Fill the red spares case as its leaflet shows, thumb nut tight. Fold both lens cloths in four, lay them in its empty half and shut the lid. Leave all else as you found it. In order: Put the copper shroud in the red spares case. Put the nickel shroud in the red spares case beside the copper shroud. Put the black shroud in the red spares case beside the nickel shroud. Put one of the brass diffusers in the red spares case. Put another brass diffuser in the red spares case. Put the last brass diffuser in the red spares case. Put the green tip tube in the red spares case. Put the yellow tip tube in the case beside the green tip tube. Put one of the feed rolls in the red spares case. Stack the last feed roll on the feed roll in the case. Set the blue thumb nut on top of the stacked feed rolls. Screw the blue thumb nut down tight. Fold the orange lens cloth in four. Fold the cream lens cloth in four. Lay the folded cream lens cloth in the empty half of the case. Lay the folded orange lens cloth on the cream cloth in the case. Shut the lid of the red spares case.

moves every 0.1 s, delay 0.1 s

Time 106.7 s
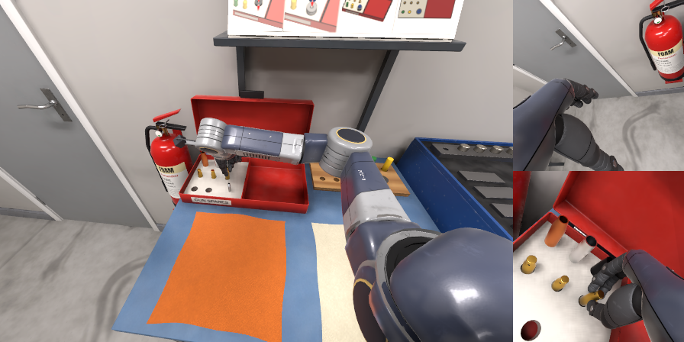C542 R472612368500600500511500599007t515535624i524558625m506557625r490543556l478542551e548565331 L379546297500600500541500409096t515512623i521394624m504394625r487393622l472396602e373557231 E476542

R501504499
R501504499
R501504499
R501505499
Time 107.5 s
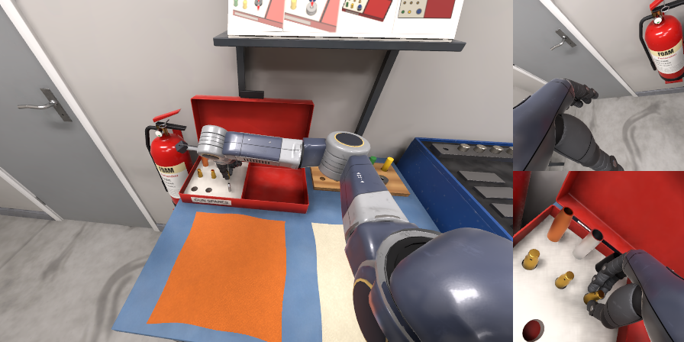C542 R472616368500600500511500599007t515535624i524558625m506557625r490543556l478542551e548568331 L379545297500600500541500409096t515512623i521394624m504394625r487393622l472396602e373557231 E476542

hold
hold
Rt502511497i499493498
Rt501504499i500497499m500498499
Rt500499500i500501500m500501500
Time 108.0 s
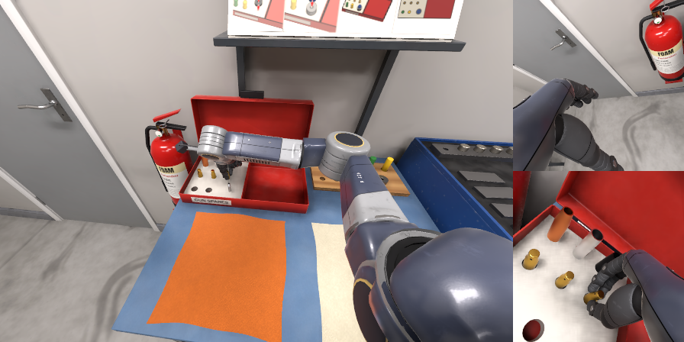C542 R472616368500600500511500599008t515535624i524558625m506557625r490543556l478542551e548568331 L379546297500600500541500409096t515512623i521394624m504394625r487393622l472396602e373557232 E476542

Rt500498500i499502500m500502500
Rt500497500i499503500m500503500
Rt500496500i500504500m500504500
Rt500495500i500506500m500507500r500500503l500499503
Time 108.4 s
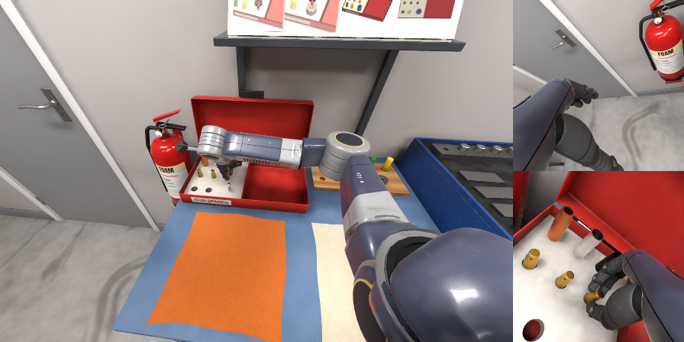C542 R473616368500600500511500599013t515532624i524561626m507559625r490543556l478542551e548568331 L379546297500600500541500409096t515512623i521394624m504394625r487393622l472396602e373557231 E476542

Rt500497500i500504500r500499504
Rr500498507l501498506
Rl500499503
Rr500500504l500500503
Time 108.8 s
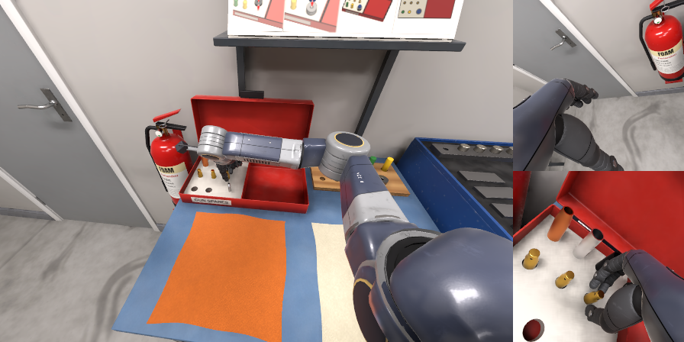C542 R473616368500600500511500599022t515528624i524565626m507565625r490541561l478540556e548568331 L379545297500600500541500409096t515512623i521394624m504394625r487393622l472396602e373557231 E476542

Rr500500502l500500502
Rr500500502
hold
Rr500500502l501500501
hold
R501493499
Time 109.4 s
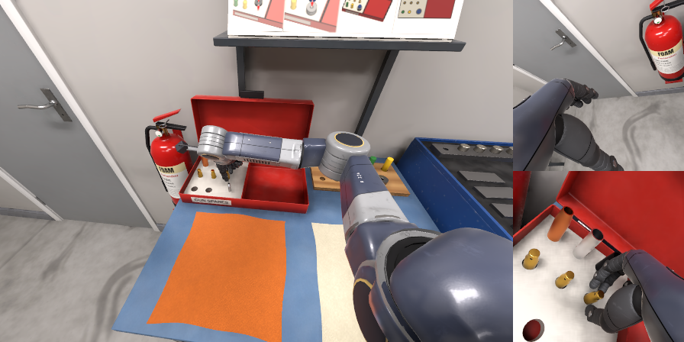C542 R473616368500600500511500599022t515528624i524565626m507566625r490541565l478540558e548568331 L379545297500600500541500409096t515512623i521394624m504394625r487393622l472396602e373557231 E476542

R501484499l500499501e497489501
R500479499
R501478499
R501478500
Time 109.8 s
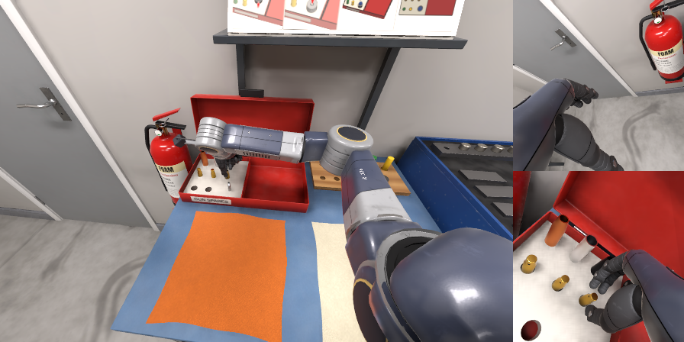C542 R472609367500600500511500599022t515528624i524566626m507566625r490541566l479539560e548563331 L379544297500600500541500409096t515512623i521394624m504394625r487393622l472396602e373556232 E476542

R502479500t500497500i500503500m500503500
R508480497t500491500i500509500m500509500
R518481494
R524482492e520490497
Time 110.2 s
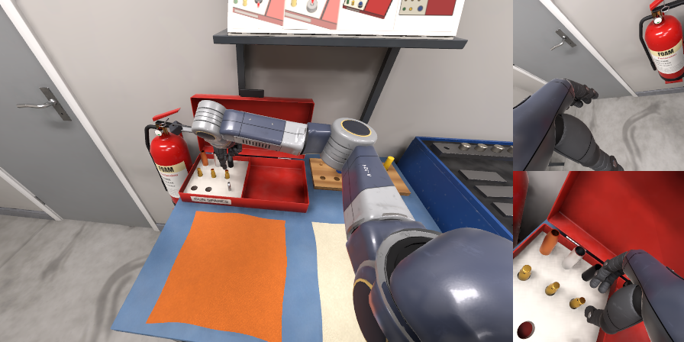C542 R474601367500600500511500599029t515525624i524569626m507569625r490541566l479539560e549560331 L379545297500600500541500409096t515512623i521394624m504394625r487393622l472396602e373556232 E476542

R525483492
R534488494
R545496496
R552500498e548503484
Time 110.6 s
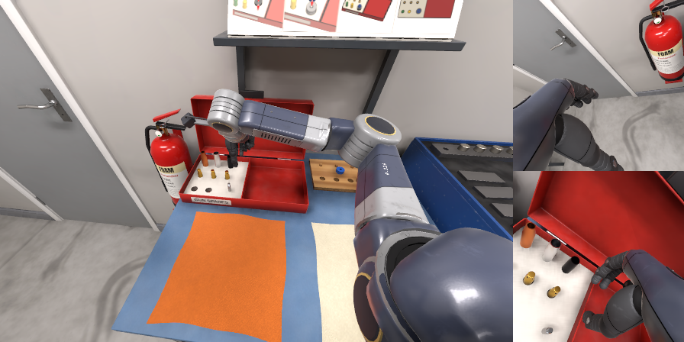C542 R485595365500600500511500599040t515519624i524574626m507575625r490541566l479539560e560558329 L379545297500600500541500409096t515512623i521394624m504394625r487393622l472396602e373557232 E476542

R554500498
R553499498
R552499498e542506474
R552500498e541505470
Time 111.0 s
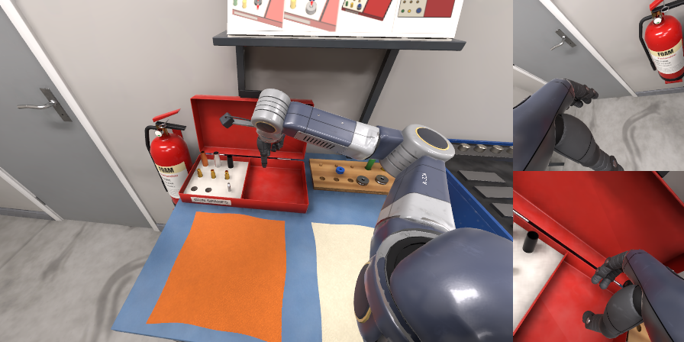C542 R510595364500600500511500599040t514519624i524574626m507575625r490541566l479539560e585561317 L379545297500600500541500409096t515512623i521394624m504394625r487393622l472396602e373557232 E476542

R553500498
R553500497
R552499498e531509464
R550500500e526508465
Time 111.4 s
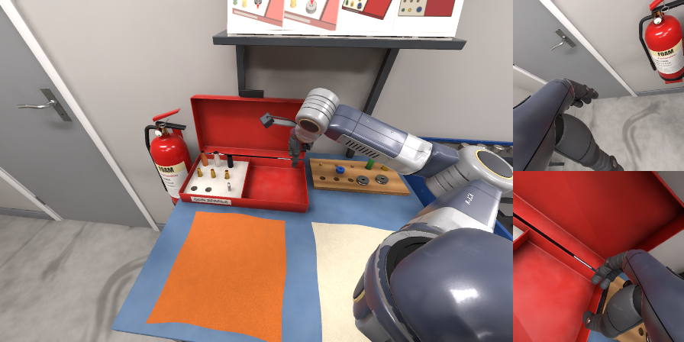C542 R533595363500600500511500599040t514519624i524574626m507575625r490541566l479539560e601564302 L378545297500600500541500409096t515512623i521394624m504394625r487393622l472396602e373557232 E476542

R548500503e521509468
R547500505e517508470
R547500505e513508473
R546501505e511508475
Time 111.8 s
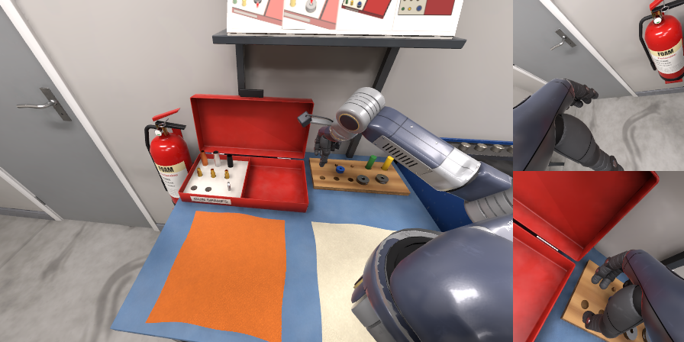C542 R554595365500600500511500599040t514519624i524574626m507575625r490541566l479539560e610568288 L378545297500600500540500409096t515512623i521394624m504394625r487393622l472396602e373557232 E476542

R546501505e509507477
R547499505e507506479
R547500504e505507482
R546501504e504505485
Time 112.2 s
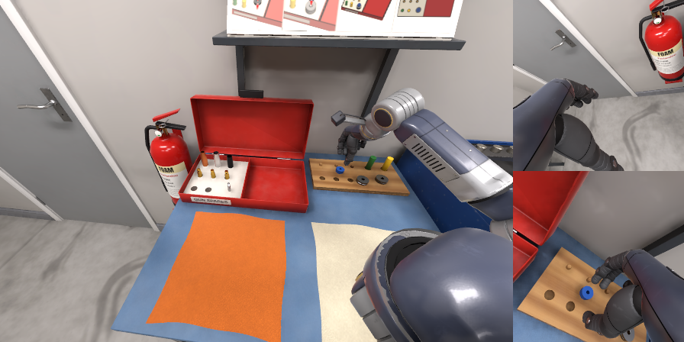C542 R572596367500600500511500599040t514519624i524574626m507575625r490541566l479539560e612571280 L378545297500600500541500409096t515512623i521394624m504394625r487393622l472396602e373557232 E476542

R546501505e503503488
R546500505e502502491
R545500505e501502495
R534504509e499504502
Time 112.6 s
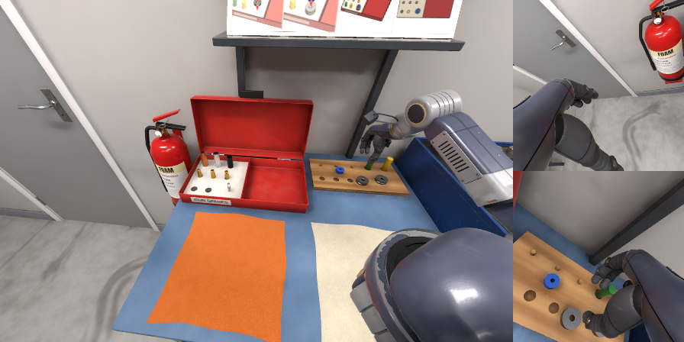C542 R595596370500600500511500599040t514519624i524574626m507575625r490541566l479539560e614573274 L378545297500600500541500409096t515512623i521394624m504394625r487393622l472396602e373557232 E476542

R519508514e497504510
R510511517e496502514
R508511518e496500514
R509510518
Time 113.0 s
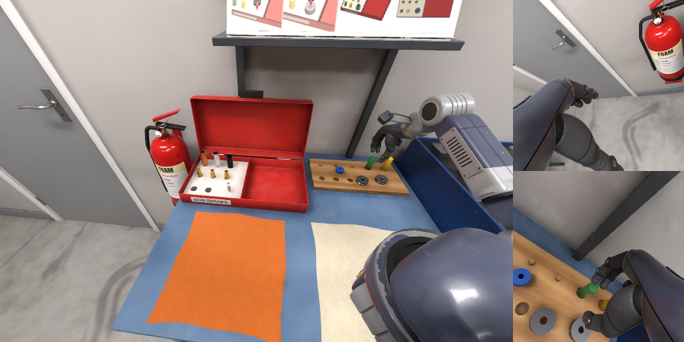C542 R604600377500600500511500599040t514519624i524574626m507575625r490541566l479539560e612574279 L378545297500600500541500409096t515512623i521394624m504394625r487393622l472396602e373557232 E476542

R509511517
R506512510
R502511503
R500511499
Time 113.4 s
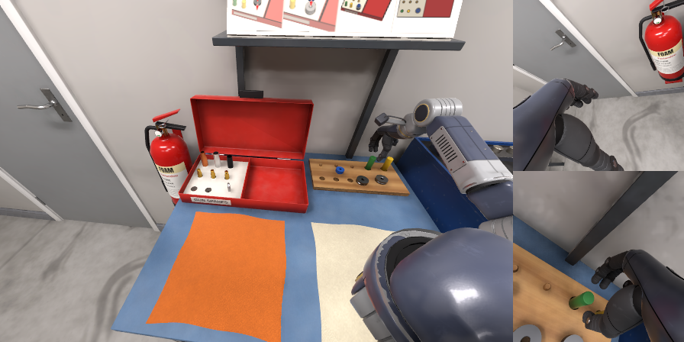C542 R607605383500600500511500599040t514519624i524574626m507575625r490541566l479539560e611575282 L378545297500600500541500409096t515512623i521394624m504394625r487393622l472396602e373557232 E476542

R500511499
R499511499
R499511499
R500507499
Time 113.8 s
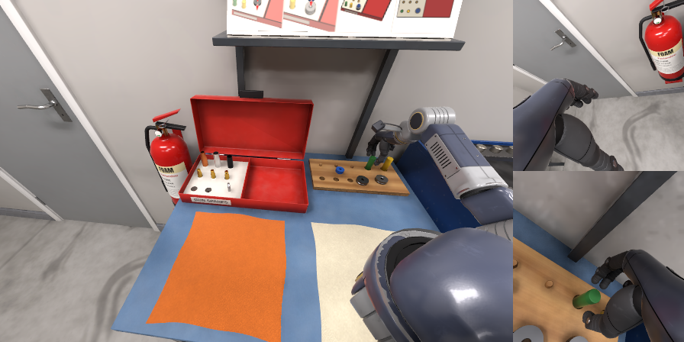C542 R607611383500600500511500599040t514519624i524574626m507575625r490541566l479539560e610579282 L378545297500600500541500409096t515512623i521394624m504394625r487393622l472396602e373557232 E476542

hold
R500500498
hold
hold
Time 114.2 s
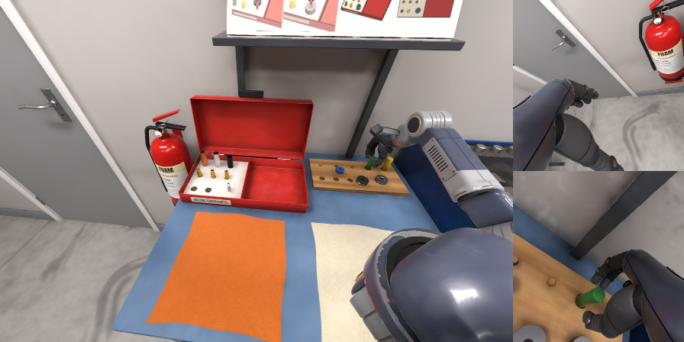C542 R607613383500600500511500599040t514519624i524574626m507575625r490541566l479539560e610580281 L378545297500600500541500409096t515512623i521394624m504394625r487393622l472396602e373557232 E476542

hold
hold
R499498499
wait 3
Rt501505500i500494500m500496500
hold
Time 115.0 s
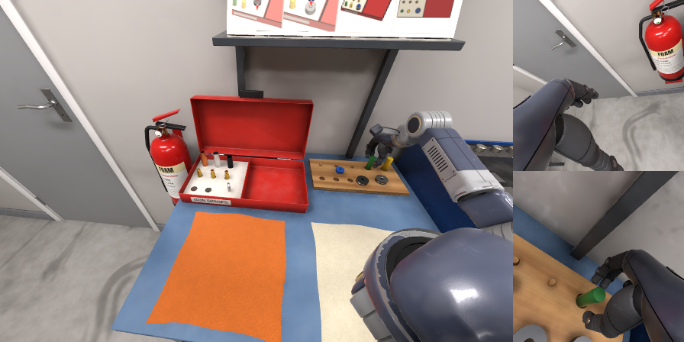C542 R607612383500600500511500599040t514519624i524574626m507575625r490541566l479539560e610580281 L378545297500600500541500409096t515512623i521394624m504394625r487393622l472396602e373557232 E476542

Ri500494500m500496501
Rt500504501i500494500m500496501
Rt500503500i500494500m500495500
Rt500504500i500494500m500494500
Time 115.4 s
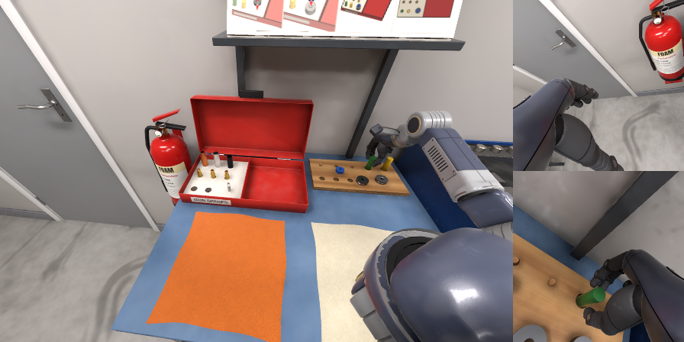C542 R607612383500600500511500599027t515525625i524566626m507569626r490541566l479539560e610580281 L378545297500600500541500409096t515512623i521394624m504394625r487393622l472396602e373557232 E476542

Rt500505500i500494500m500494500
Ri500494500m500495500
Rt500504500i500494500m500494500
Rt499500500i500499500m500494500
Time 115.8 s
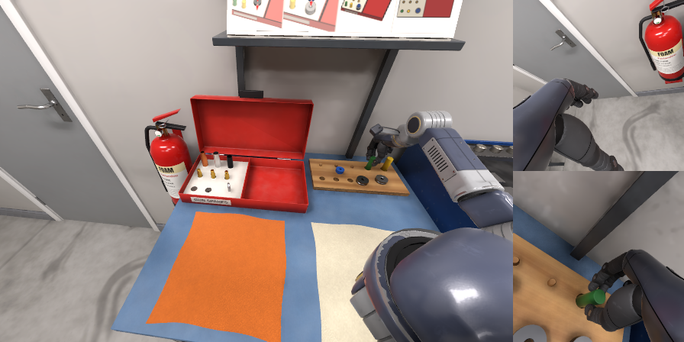C542 R607612383500600500511500599017t515529625i524560626m507562626r490541566l479539560e610580281 L378545297500600500541500409096t515512623i521394624m504394625r487393622l472396602e373557232 E476542

Rm500494500
hold
Rt501508498i499494498m500498498r500500499
Rt501513497i499492498m499497498r500500497l501500497
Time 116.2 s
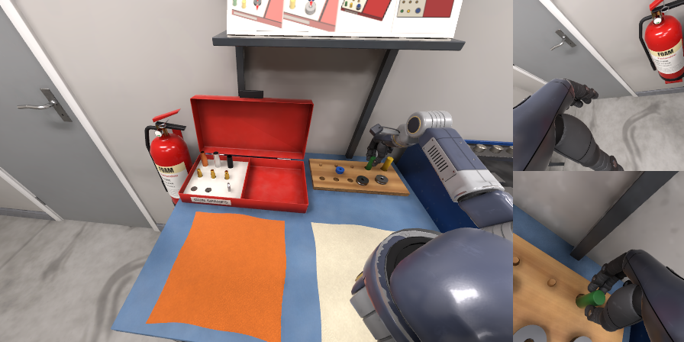C542 R607612383500600500511500599015t515528625i524559626m507557626r490541566l479539560e610580281 L378545297500600500541500409096t515512623i521394624m504394625r487393622l472396602e373557232 E476542

Rt501511497i499494498m499498498
Rt501511497i499494498m500496498r500500497
Rt502512497i498493498r500500497l501500497
Rt502511497
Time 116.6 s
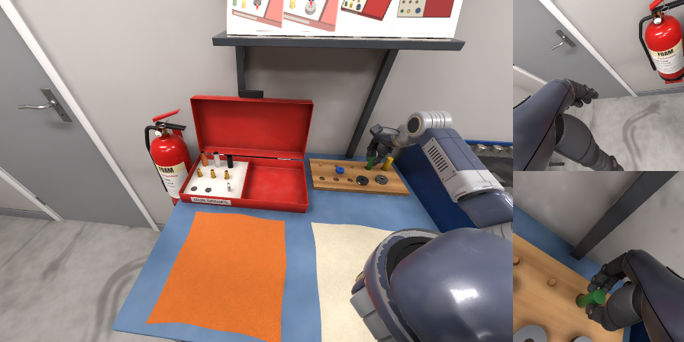C542 R607612383500600500511500599012t514530624i524558626m506558625r490541563l479539557e610580281 L378545297500600500541500409096t515512623i521394624m504394625r487393622l472396602e373557232 E476542

Ri498492498r500500497
Rt502512497m499495498r500500497l500500498
hold
R500497499r500501497l500501498
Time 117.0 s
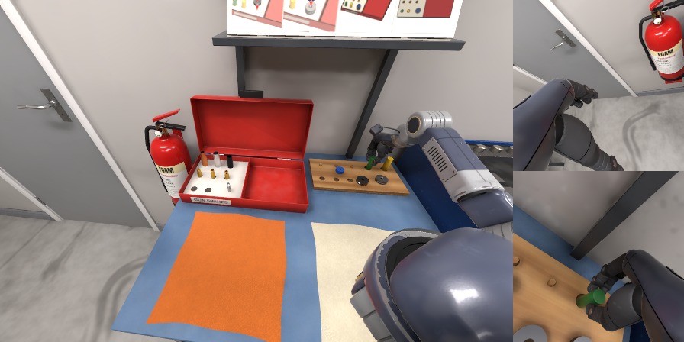C542 R607612383500600500511500599012t515530624i524558626m507558625r490540560l479539554e610580281 L378545297500600500541500409096t515512623i521394624m504394625r487393622l472396602e373557232 E476542

R500492499i498492497
R499487499l500501499
R499485498r499501499l500501499
R500483498e502488501
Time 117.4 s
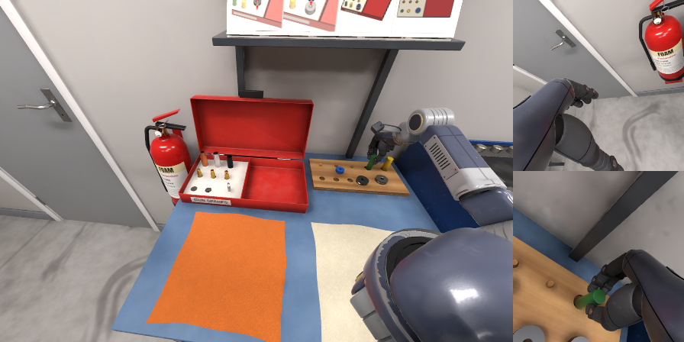C542 R607610383500600500511500599012t515530624i524558626m506557625r490541557l479540552e610579282 L378545297500600500541500409096t515512623i521394624m504394625r487393622l472396602e373557232 E476542

R500480497
R500479496m500496498r500501499l500501499
R500478496
R497480493
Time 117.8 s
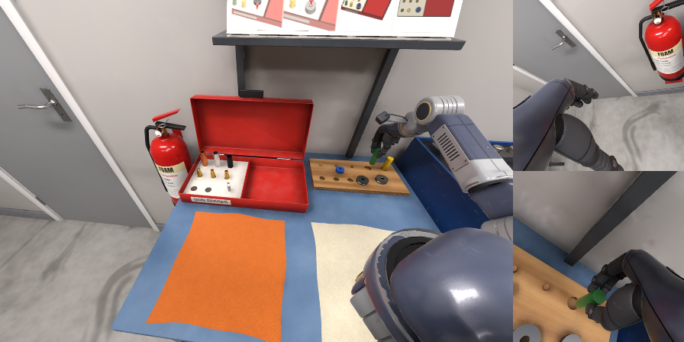C542 R607602382500600500511500599012t515530624i524558626m506557625r490542557l478541551e611574282 L378545297500600500541500409096t515512623i521394624m504394625r487393622l472396602e373557232 E476542

R490487486
R484492479
R483494476e505499484
R477495479t502514496i499490497m500495498e504499486
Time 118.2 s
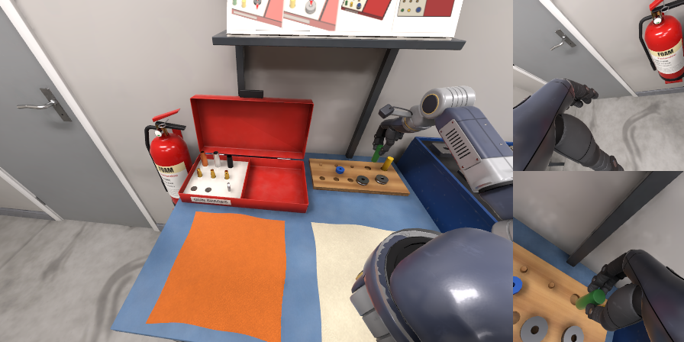C542 R603596377500600500511500599012t515530624i524558626m506557625r490543556l478542551e613572279 L378545297500600500541500409096t515512623i521394624m504394625r487393622l472396602e373557232 E476542

R463498485t502516495i498490496e501498497
R451499491e498498508
R447499494e496496515
R447499494t503515496e495494518
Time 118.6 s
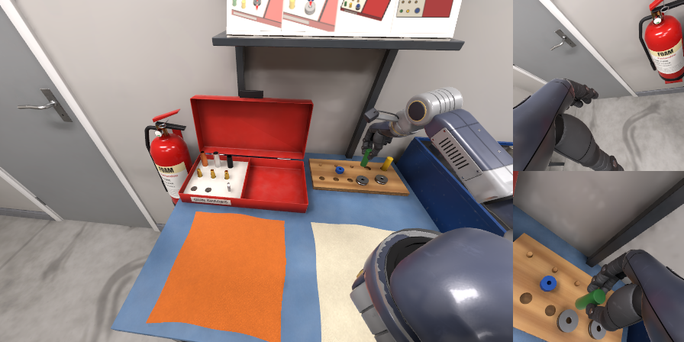C542 R588595371500600500511500599012t514531624i524558626m506557625r490543556l478542551e613572277 L378545297500600500541500409096t515512623i521394624m504394625r487393622l472396602e373557232 E476542

R448499493e494494520
R448499493e491493525
R448499493e490492526
R448499493e486491530
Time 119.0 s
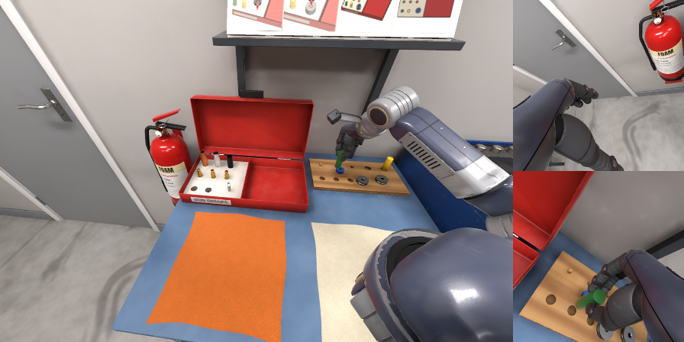C542 R565595368500600500512500599012t514531624i524558626m506557625r490543556l478542551e611569285 L378545297500600500541500409096t515512623i521394624m504394625r487393622l472396602e373557232 E476542

R448499493e483492533
R448500493e479492535
R447499492e475490536
R447499492e472490536
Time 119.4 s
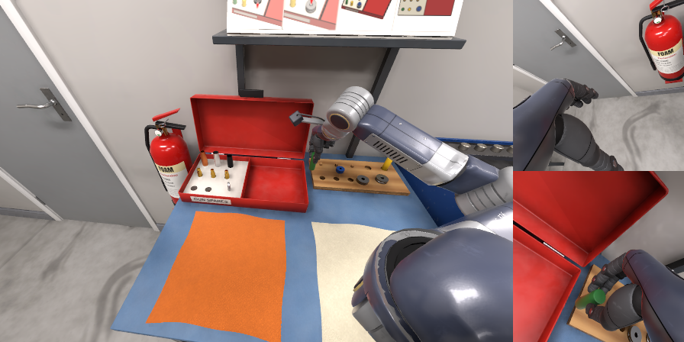C542 R539595365500600500512500599012t515531624i524558626m506557625r490543556l478542551e601564302 L378545297500600500541500409096t515512623i521394624m504394625r487393622l472396602e373557232 E476542

R447500491e467490536
R447499491e463491535
R447499492e460492533
R448499492e457492530
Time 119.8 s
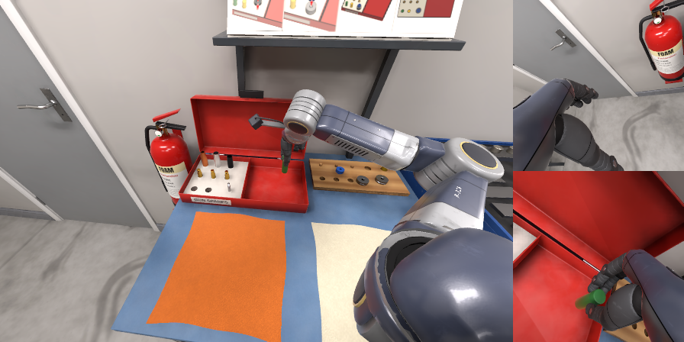C542 R516595362500600500511500599012t515531624i524558626m506557625r490543556l478542551e585560317 L378545297500600500541500409096t515512623i521394624m504394625r487393622l472396602e373557232 E476542

R448499492e454493527
R448499491e450495524
R447499491e449496520
R447499492e449494515
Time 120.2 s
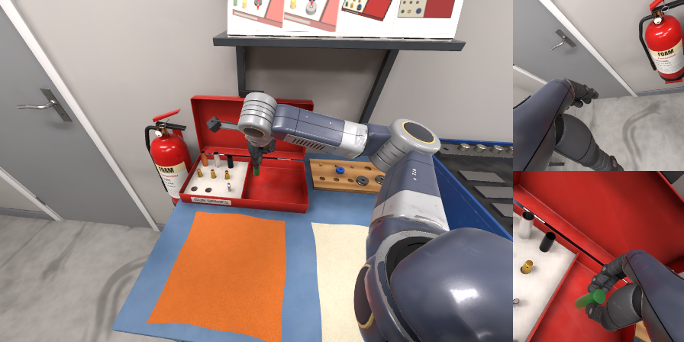C542 R496595359500600500512500599012t515531624i524558626m506557625r490543556l478542551e570558326 L379545297500600500541500409096t515512623i521394624m504394625r487393622l472396602e373557231 E476542

R448499492e448495511
R448499491e447496507
R448500491e446497503
R454501493e453500500
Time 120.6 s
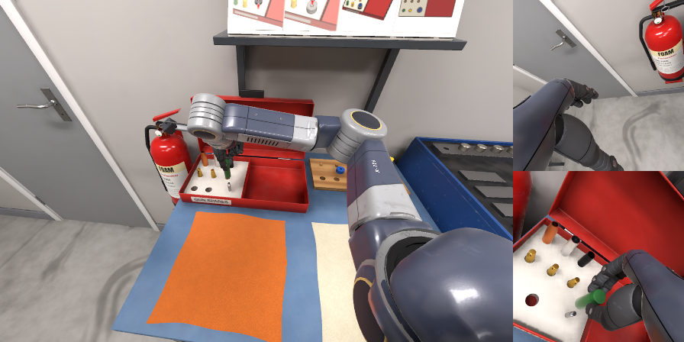C542 R469595355501600500511500599012t515531624i524558626m506557625r490543556l478542551e541555331 L379545297500600500541500409096t515512623i521394624m504394625r487393622l472396602e373557232 E476542

R468505496e467502498
R481510499
R485511500
R485510500
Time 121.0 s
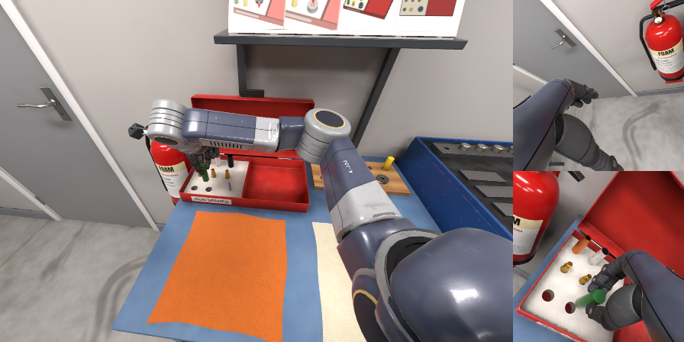C542 R457597354501600500512500599012t515531624i524558626m506557625r490543556l478542551e532555330 L379545297500600500541500409096t515512623i521394624m504394625r487393622l472396602e374556232 E476542

R484511499
R484510500
R484511500
R487509499
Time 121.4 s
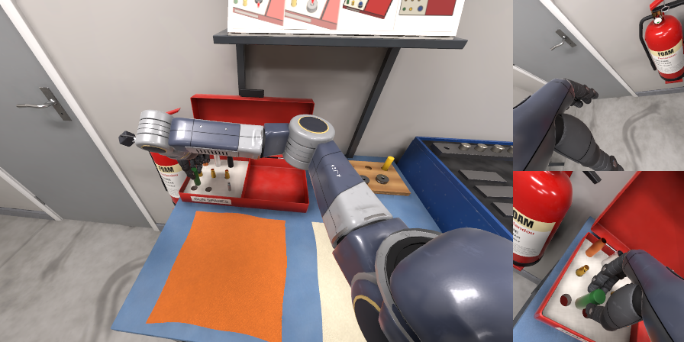C542 R449602354500600500511500599012t515531624i524558626m506557625r490543556l478542551e525558329 L379544297500600500541500409096t515512623i521394624m504394625r487393622l472396602e374556232 E476542

R494504499
hold
hold
hold
